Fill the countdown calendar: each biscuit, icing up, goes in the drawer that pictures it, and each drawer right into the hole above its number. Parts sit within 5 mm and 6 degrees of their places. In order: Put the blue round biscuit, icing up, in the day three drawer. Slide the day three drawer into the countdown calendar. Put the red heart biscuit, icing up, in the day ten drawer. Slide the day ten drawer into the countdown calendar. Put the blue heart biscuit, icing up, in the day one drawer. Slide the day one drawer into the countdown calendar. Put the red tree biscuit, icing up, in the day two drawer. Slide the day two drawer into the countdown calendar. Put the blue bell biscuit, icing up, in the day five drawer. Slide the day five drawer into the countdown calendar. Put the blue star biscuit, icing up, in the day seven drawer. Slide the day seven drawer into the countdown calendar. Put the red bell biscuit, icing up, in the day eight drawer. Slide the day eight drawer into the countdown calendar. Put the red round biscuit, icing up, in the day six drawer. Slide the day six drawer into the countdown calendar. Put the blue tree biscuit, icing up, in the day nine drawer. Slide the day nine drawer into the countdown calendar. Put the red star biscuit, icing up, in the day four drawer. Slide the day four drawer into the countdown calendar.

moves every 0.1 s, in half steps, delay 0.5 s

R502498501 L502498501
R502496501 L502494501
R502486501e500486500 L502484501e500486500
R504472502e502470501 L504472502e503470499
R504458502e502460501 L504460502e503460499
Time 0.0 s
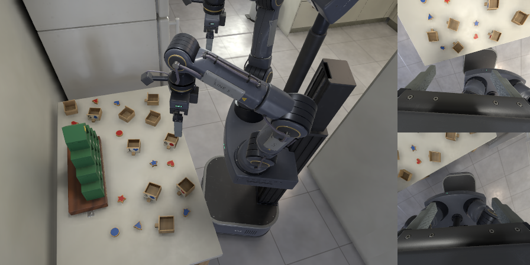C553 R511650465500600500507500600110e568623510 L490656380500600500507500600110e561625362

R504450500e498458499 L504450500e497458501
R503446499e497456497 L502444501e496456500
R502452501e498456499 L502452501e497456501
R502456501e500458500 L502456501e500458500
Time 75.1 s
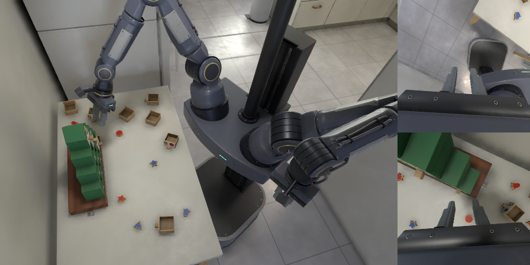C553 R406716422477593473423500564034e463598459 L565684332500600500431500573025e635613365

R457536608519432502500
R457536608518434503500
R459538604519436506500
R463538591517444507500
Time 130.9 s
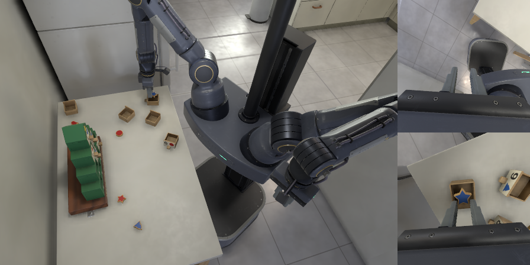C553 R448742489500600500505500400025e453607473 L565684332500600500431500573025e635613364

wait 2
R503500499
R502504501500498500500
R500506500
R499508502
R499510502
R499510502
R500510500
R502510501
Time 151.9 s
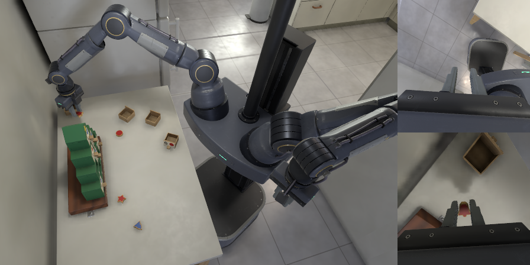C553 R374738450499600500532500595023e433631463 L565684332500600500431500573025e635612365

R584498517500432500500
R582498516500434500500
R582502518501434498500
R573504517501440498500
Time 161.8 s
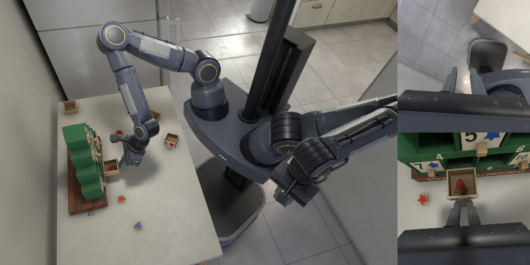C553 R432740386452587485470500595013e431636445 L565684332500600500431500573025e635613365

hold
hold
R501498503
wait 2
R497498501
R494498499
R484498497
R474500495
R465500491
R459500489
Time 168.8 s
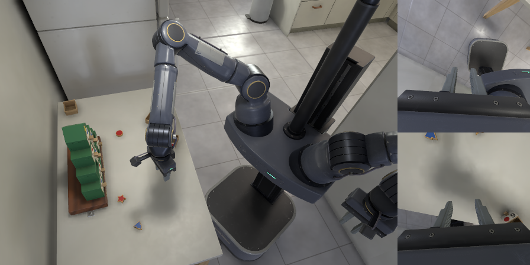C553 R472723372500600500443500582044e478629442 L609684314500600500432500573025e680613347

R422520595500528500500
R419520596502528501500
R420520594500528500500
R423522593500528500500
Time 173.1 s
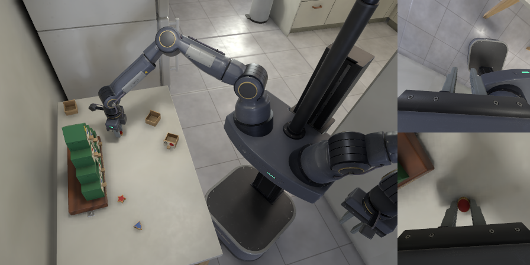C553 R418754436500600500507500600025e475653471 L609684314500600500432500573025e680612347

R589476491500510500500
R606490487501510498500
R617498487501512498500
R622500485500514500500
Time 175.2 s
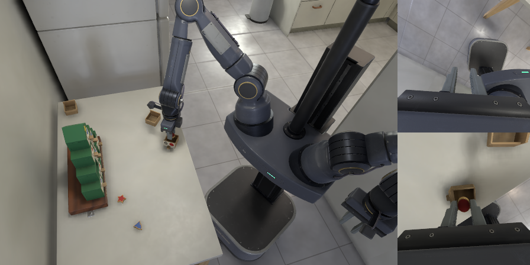C553 R478742428500600499529501596025e492620471 L609684314500600500432500573025e680612347

R500508500
R501508498
R499508497
R499508497
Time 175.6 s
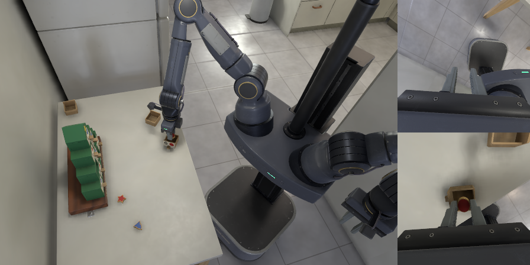C553 R478744428500600500528500596025e491621471 L609684314500600500432500573025e680612347

R500508496
R501510498
R500510500
R500508500
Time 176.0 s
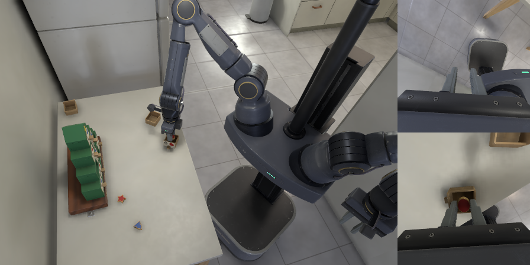C553 R478746428500600500527500596025e489622471 L609684314500600500432500573025e680612347

R502508501
R502508501
R502508501500500500507
hold
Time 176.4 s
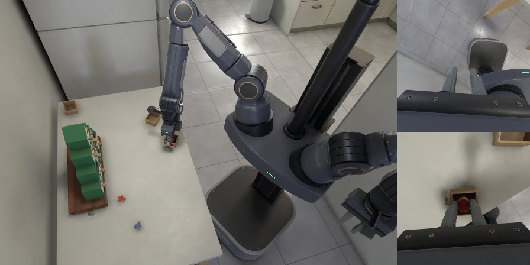C553 R478748427500600500527500596025e488624470 L609684314500600500432500573025e680612347

hold
hold
hold
hold
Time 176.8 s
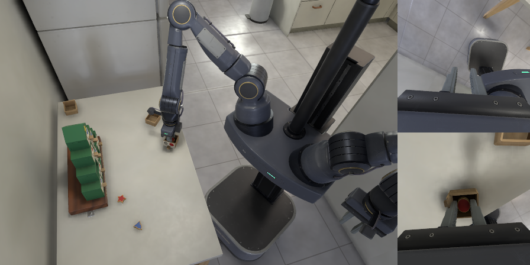C553 R478750427500600500527500596025e486626470 L609684314500600500432500573025e680612347

hold
hold
R499500502
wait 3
R502498501500500500496
hold
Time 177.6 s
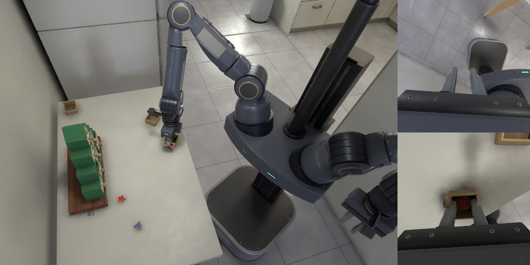C553 R478750427500600500527500596030e486626470 L609684314500600500432500573025e680612347

hold
hold
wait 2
R500494500
R500486500
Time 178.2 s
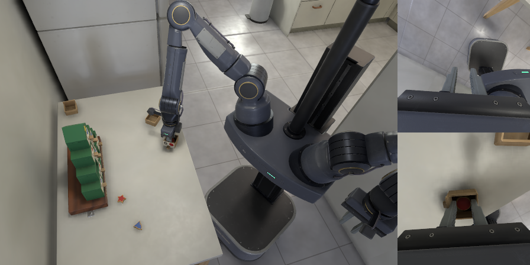C553 R478750427500600500527500596026e486627470 L609684314500600500432500573025e680612347

R502474501
R502462501
R501454498499504502500
R500452496501508507505
R493454491506518516500
R489458484510528526500
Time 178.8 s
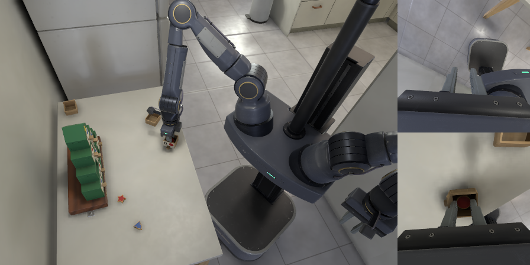C553 R477748427500600500527500596026e487625470 L609684314500600500432500573025e680612347

R485468478516540533500
R484476476520550535500
R487486479520560530500
R490494483516566522500
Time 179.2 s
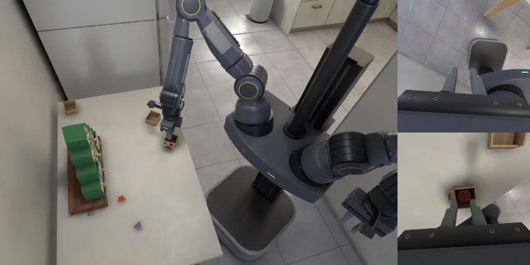C553 R477739427496600501531500595026e493618470 L609684314500600500432500573025e680612347

R495502487513568515500
R500510489510572507500
R504514491509574504500e467540466
R504514491507572503500
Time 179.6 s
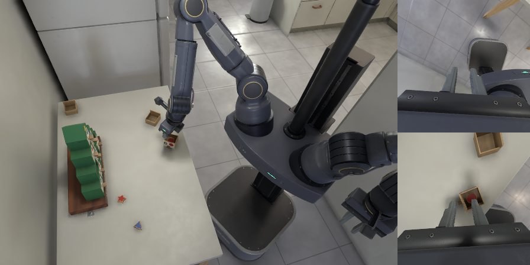C553 R474732422476595519559499580031e493613458 L609684314500600500432500573025e680612347

R505514489508570501500
R506516487508566501500
R504522491506556501500
R504526495504542500500
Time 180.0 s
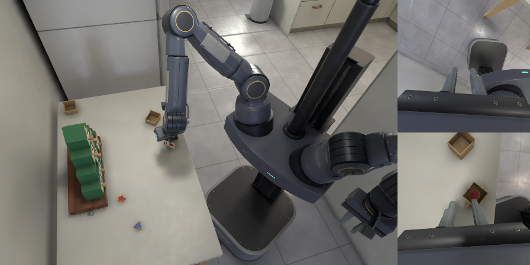C553 R473734419483590539592500540031e485619446 L609684314500600500432500573025e680613347

R504524500503524499500
R504518502500510500500
R501508503
hold
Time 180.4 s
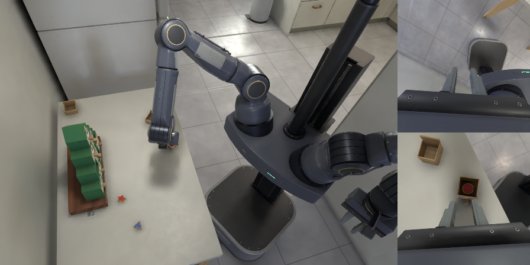C553 R474737417502588548600500495031e480627440 L609684314500600500432500573025e680613347

hold
hold
R503506503
R504514506
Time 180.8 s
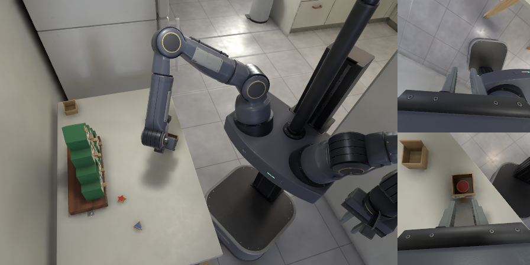C553 R474742416513587548596500474031e477632439 L609684314500600500432500573025e680613347

R505526509500502500500
R503536512
R502538512
R501534507
R501522503
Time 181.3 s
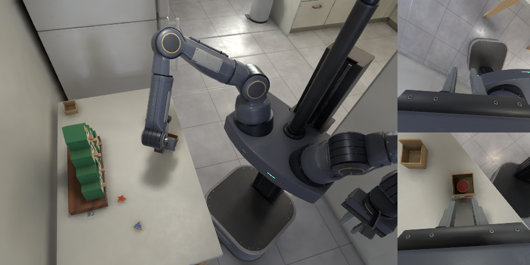C553 R474743416513587548597500474031e476633439 L609684314500600500432500573025e680613347

R502512501
R502504501
R502502501
hold
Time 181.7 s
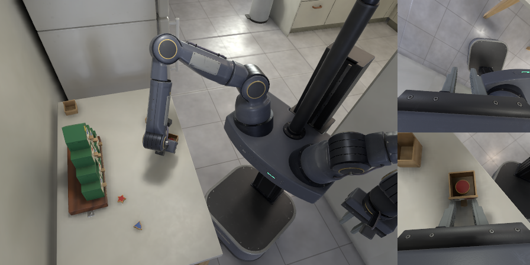C553 R475751418514587548596500473031e474637438 L609684314500600500432500573025e680613347

R502498501500500500477
hold
hold
hold
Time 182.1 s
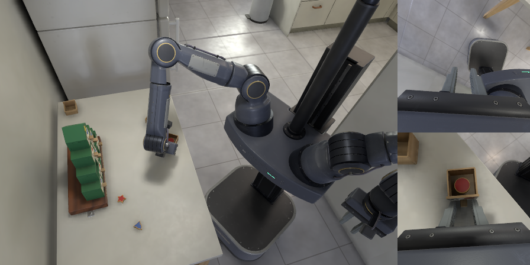C553 R475753418514587548596500473031e473640437 L609684314500600500432500573025e680613347

hold
hold
hold
hold
hold
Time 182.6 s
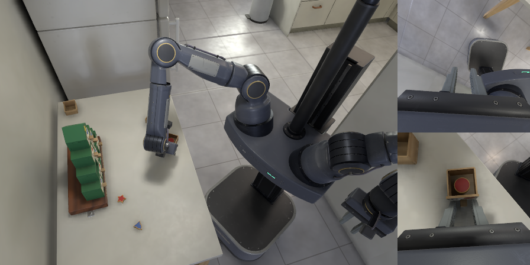C553 R475753418514587548596500473024e473640437 L609684314500600500432500573025e680613347

hold
R501492503
R501482503
R502464501
R500450500
R496440500500494496500
R491440500498486490500
R482448501498476488500e511478520
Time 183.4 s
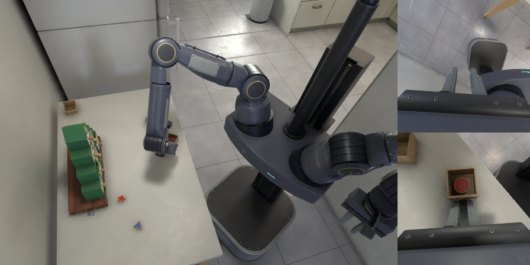C553 R475753418514587548596500473013e473640437 L609684314500600500432500573025e680613347

R474458500498470488500
R468470499500464489500
R464474497501460494500
R462474497502458496500
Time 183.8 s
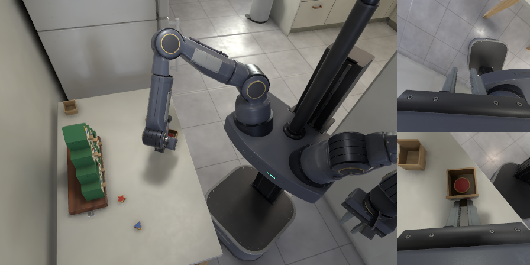C553 R474743418514587548597499475013e477632440 L609684314500600500432500573025e680613347

R461472499500458500500
R461474499500460500500
R462476497500460500500
R460476496500458500500
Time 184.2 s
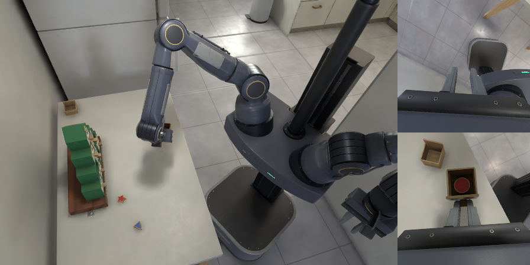C553 R469734418511586550599490496013e479628443 L609684314500600500432500573025e680612347

R462474497499458502500
R462474497499458502500
R463474495499460502500
R463474495500460500500
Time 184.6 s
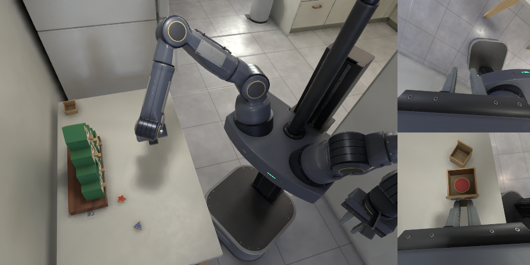C553 R462729417498586551597489523013e480625443 L609684314500600500432500573025e680612347

R463474495500460500500
R463476495499458502500
R463476495499458502500
R466476494500460500500
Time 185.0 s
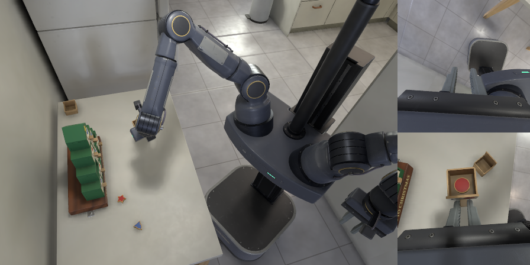C553 R453724416482586548585489552013e483622445 L609684314500600500432500573025e680612347

R467480495500460500500e512490527
R473490497497460501500e511494529
R478500499497458501500e510494526
R486510498500458500500e508498523
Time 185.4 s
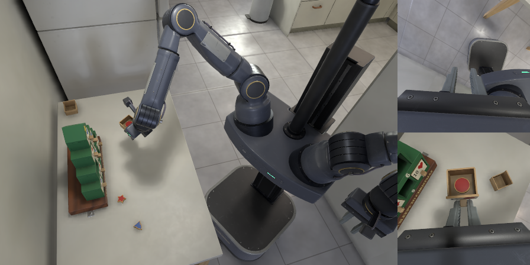C553 R443718414466586539562489578013e486618448 L609684314500600500432500573025e680612347

R491520500500458500500
R495524502499458502500
R497524503499458502500
R496526500496460500500
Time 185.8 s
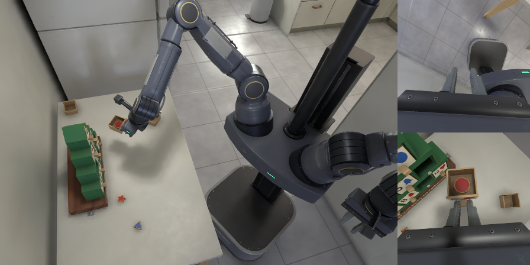C553 R436714413456586526535489593013e489616453 L609684314500600500432500573025e680612347

R494526499492464499500
R486522496490470498500
R477516492488476497500
R472510490490484498500
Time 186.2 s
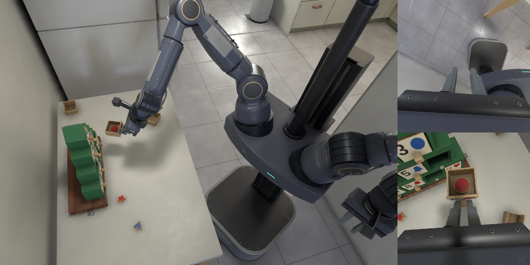C553 R433718413450586511504490599013e490616458 L609684314500600500432500573025e680613347

R472506488492494499500
R478502490
R486500496
R494498499500500500500
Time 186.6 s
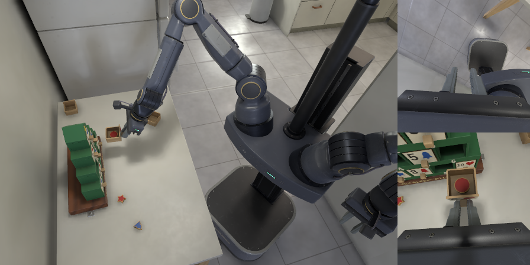C553 R431724412450586493477494597013e490617463 L609684314500600500432500573025e680613347

hold
R502498501
hold
hold
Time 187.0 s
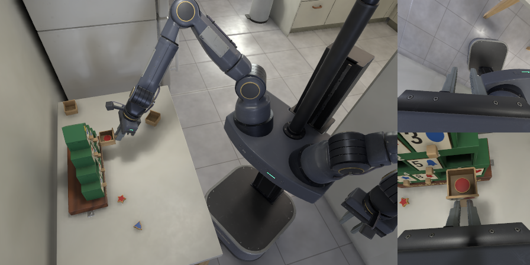C553 R425726410452586485470500595013e488621464 L609684314500600500432500573025e680613347

R501498498
R495498496
R486498492
R477498488e486518498
R467500486
R460500487
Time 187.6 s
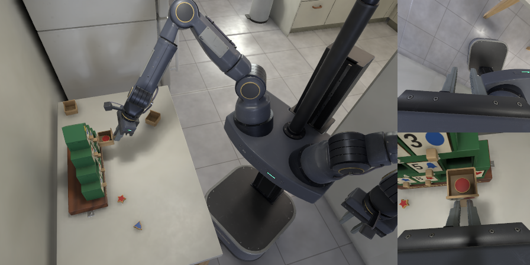C553 R424726410452587485470500595013e487621464 L609684314500600500432500573025e680613347

R460500487
R464498489
R469498491
R475498493
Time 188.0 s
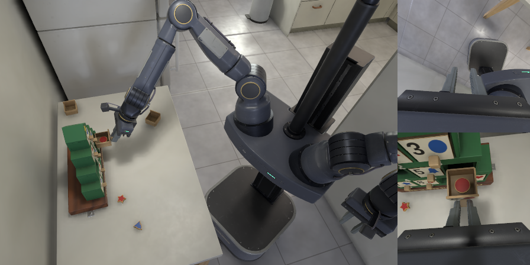C553 R421726408452587485470500595013e486624464 L609684314500600500432500573025e680613347

R485498495
R493498497500500500512
R498498499
hold
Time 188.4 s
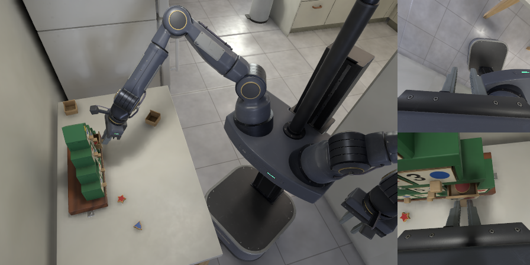C553 R413726405452587485470500595013e482629462 L609684314500600500432500573025e680612347

hold
hold
hold
hold
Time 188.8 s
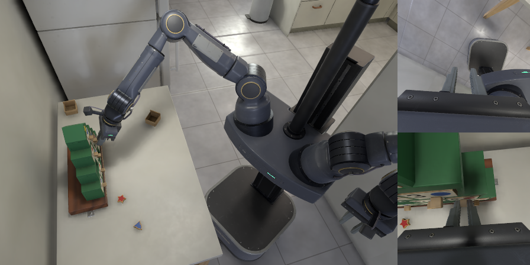C553 R409726404452587485470500595013e480632461 L609684314500600500432500573025e680612347

hold
R511494505
R523492508
R544488515
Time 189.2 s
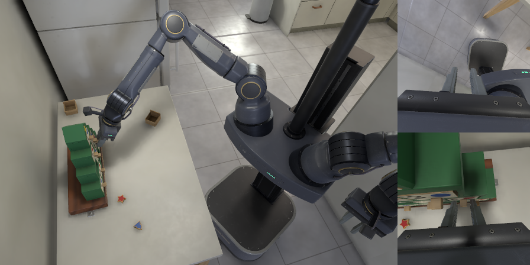C553 R408726404452587485470500595025e480632461 L609684314500600500432500573025e680612347

R567482522
R589480530
R605480535
R613482536e561438520
R609484534e559448519
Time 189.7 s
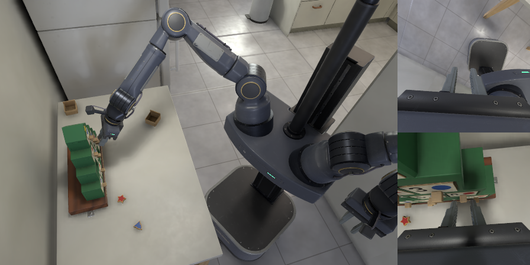C553 R412725405452587485470500595025e481630462 L609684314500600500432500573025e680612347

R587488527
R554492517
R526498509
hold
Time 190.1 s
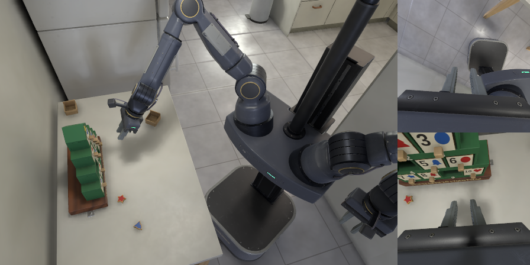C553 R431721411452586485470500595025e491617465 L609684314500600500432500573025e680612347

hold
hold
R500498500
R498496495497498501500
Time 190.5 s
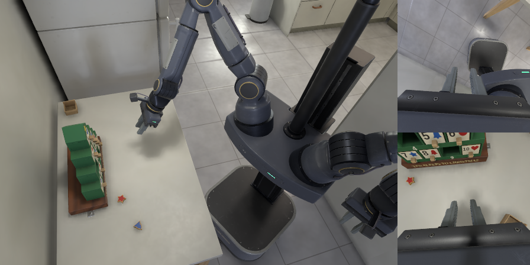C553 R447719416452587485470500595025e501608467 L609684314500600500432500573025e679612347

R493492482494498504500
R487486466489496506500
R482480446482492507500e494500489
R479472428475488507500e493498482
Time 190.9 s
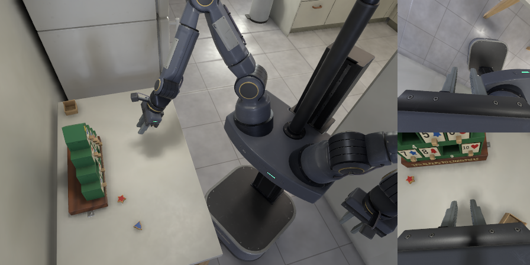C553 R448719416452587485470500595025e502608467 L609684314500600500432500573025e680612347

R484464412472484505500e491500481
R492460398466480503500e489502480
R505458389466476498500e488502477
R520458384468470493500e487504475
